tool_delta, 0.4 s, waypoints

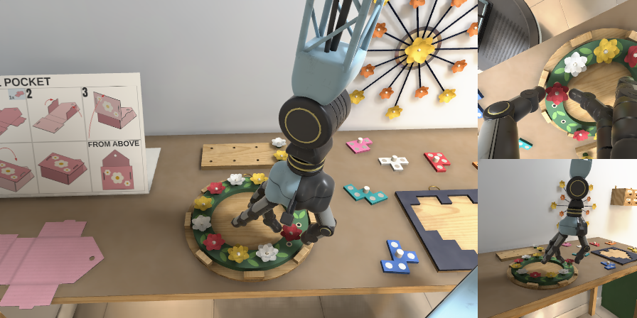R 101 522 401, -3 100 2, -90 -3 43, 39, tips 0 -33 176, 30 108 170, 0 30 178, -30 97 175. Camera 593, -1 64 77, 100 1 0

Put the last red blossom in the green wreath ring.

R500500505500500501485t500506499i500502499m500491498r500500500
